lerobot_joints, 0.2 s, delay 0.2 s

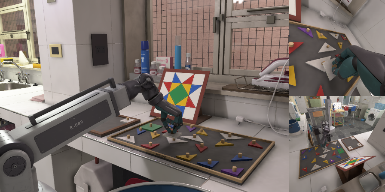R joints 25 106 42 -25 -77 41, 565 -306 940, 0 -1 -100, 40 -91 1, 5, tips 14 38 122, 24 58 122, 6 58 122, -8 30 70, -17 31 62. Torso joints 496. Base. Camera -388 -659 1307, 87 44 -21, 44 -90 -3
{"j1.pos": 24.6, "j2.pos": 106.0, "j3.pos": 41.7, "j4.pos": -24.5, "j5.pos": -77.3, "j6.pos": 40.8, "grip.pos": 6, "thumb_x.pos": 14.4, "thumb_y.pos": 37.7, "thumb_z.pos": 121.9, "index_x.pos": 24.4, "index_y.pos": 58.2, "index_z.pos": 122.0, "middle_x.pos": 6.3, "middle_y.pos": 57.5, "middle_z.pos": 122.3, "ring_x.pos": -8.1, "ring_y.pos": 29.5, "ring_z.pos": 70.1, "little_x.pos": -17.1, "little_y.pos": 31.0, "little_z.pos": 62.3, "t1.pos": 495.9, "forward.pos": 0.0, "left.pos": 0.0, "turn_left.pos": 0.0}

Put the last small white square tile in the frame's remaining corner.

{"j1.pos": 13.0, "j2.pos": 106.7, "j3.pos": 21.8, "j4.pos": -29.3, "j5.pos": -83.6, "j6.pos": 50.8, "grip.pos": 0, "thumb_x.pos": 15.7, "thumb_y.pos": 43.1, "thumb_z.pos": 120.1, "index_x.pos": 22.9, "index_y.pos": 54.5, "index_z.pos": 121.2, "middle_x.pos": 6.2, "middle_y.pos": 56.0, "middle_z.pos": 121.6, "ring_x.pos": -8.3, "ring_y.pos": 29.5, "ring_z.pos": 68.7, "little_x.pos": -16.3, "little_y.pos": 31.1, "little_z.pos": 62.6, "t1.pos": 495.9, "forward.pos": 0.0, "left.pos": 0.0, "turn_left.pos": 0.0}
